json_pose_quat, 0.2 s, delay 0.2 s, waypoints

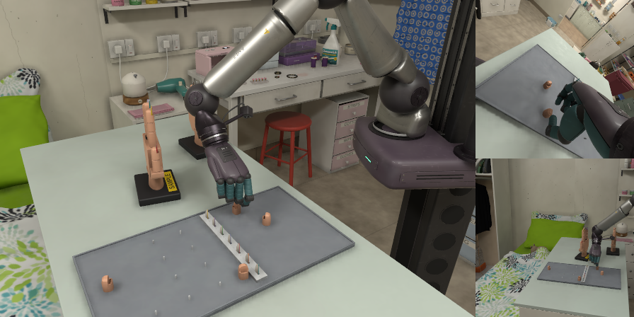R 485 194 40, 0 0 -100, -51 86 0, 12, tips 17 28 107, 17 67 107, 6 43 75, -10 40 67, -22 39 60. Base. Camera 503 921 528, -3 -89 -46, -100 3 0
{"arm": {"position": [0.485, 0.194, 0.040], "rotation": [0.001, 0.265, -0.964, 0.002], "gripper": 0.012, "thumb": [0.017, 0.028, 0.107], "index": [0.017, 0.067, 0.107], "middle": [0.006, 0.043, 0.075], "ring": [-0.010, 0.040, 0.067], "little": [-0.022, 0.039, 0.060]}, "base": [0.000, 0.000, 0.000]}

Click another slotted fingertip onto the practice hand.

{"arm": {"position": [0.486, 0.193, 0.034], "rotation": [0.000, 0.261, -0.965, 0.000], "gripper": 0.013, "thumb": [0.017, 0.028, 0.106], "middle": [0.006, 0.044, 0.074], "ring": [-0.010, 0.039, 0.066], "little": [-0.021, 0.039, 0.059]}, "base": [-0.001, -0.001, 0.000]}
